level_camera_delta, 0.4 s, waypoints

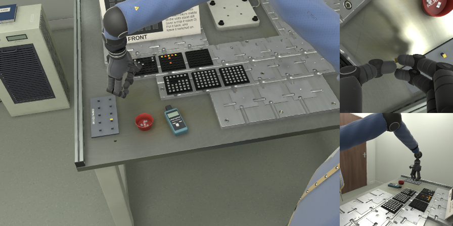R -203 985 924, 0 100 0, -47 0 -88, 0, tips 0 -11 159, 15 11 160, -15 7 160. Base. Camera 1046, -3 77 63, 100 3 0

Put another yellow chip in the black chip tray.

R565500577500557499500t500502499i500498499m500500500
